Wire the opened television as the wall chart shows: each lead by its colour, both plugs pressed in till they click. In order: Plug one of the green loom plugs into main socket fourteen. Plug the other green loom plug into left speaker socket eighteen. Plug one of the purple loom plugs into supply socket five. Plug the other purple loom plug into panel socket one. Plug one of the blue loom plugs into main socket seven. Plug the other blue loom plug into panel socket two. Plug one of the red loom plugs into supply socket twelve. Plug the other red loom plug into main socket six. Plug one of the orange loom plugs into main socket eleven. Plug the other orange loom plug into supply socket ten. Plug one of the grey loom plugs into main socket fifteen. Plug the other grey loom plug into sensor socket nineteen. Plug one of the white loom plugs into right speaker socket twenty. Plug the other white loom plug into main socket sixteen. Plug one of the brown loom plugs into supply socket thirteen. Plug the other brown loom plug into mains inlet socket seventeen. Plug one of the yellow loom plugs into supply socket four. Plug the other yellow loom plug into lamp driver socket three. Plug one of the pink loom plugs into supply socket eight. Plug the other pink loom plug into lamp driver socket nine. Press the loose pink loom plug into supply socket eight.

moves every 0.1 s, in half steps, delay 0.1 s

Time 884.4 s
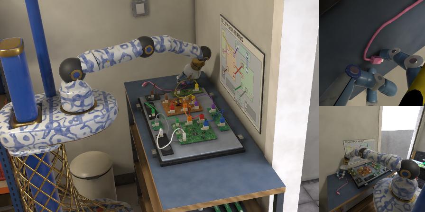C529 R513765773463582545446442562036t500528602i521512647m478512647e469685711

R493498493497514506500
R499498499499504501500
R500498500
hold
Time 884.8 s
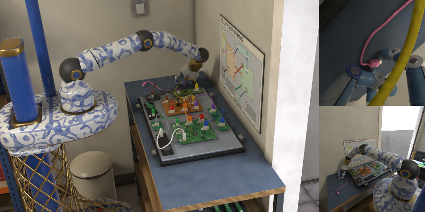C529 R512765772465581547455442568036t500528602i521512647m478512647e468678709

Ri492496499
Ri490495500
Ri490495500
hold
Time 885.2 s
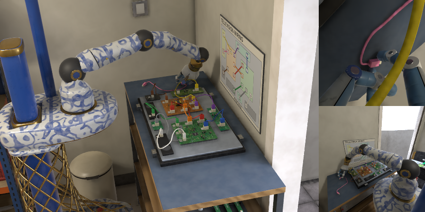C529 R512765772465581547455442568030t500528602i513508647m478512647e468678710

hold
hold
hold
hold
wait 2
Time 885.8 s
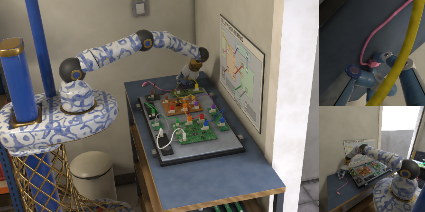C529 R512765772465581547455442568028t500528602i510506647m478512647e468678710

R501500501
R502502504
R502502504
R503500503
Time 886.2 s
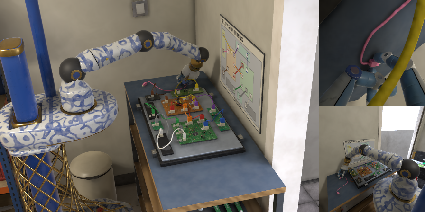C529 R512765773465581547455442568028t500528602i510506647m478512647e468679710

R504500504
R504500504
hold
Ri500499499
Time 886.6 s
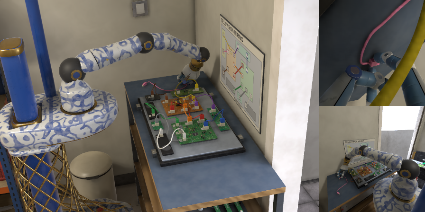C529 R513765773465581547455442568028t500528602i510506647m478512647e469681710

hold
hold
R501500501500492500500
R501500501500486500500
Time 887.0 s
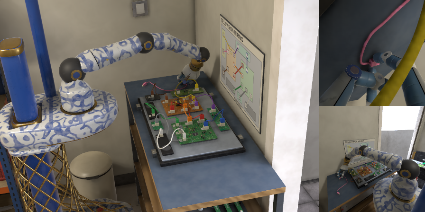C529 R513765773464581546453442567027t500528602i510505646m478512647e469683710

R501502501500490500500
hold
Ri500501501
hold
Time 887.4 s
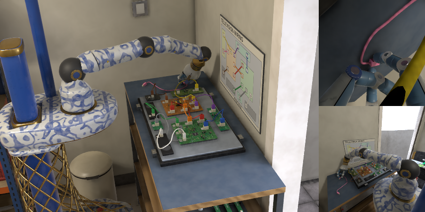C529 R513765773462581544450442565027t500528602i510505646m478512647e469686711

Rm508495500
Rm509495500
Ri499500500m509495500
Rm508496499
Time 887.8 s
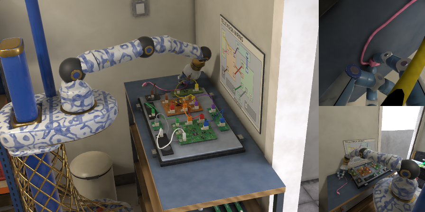C529 R513765773462581544450442565023t500528602i510506647m485508647e469686711

Rm511495498
Ri499499499m511495498
Ri498499498m512494496
Ri495499497m514493494
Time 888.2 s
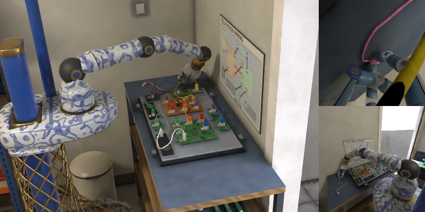C529 R513765774462581545450442564022t500528602i512506648m488507649e469686711

Ri493500496m515492491
Ri490500496m513492492
Ri487501495m510493493
R499502499i483501494m508494494
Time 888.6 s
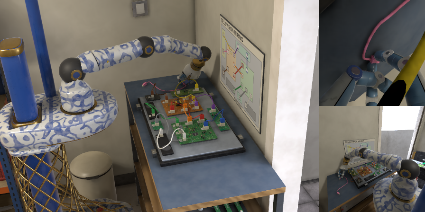C529 R513765774462581545450442564020t500528602i514506647m491505647e469686711

Ri481501494m506496495
Ri482501494
Ri483499494m508497494
Ri483496492m510497494
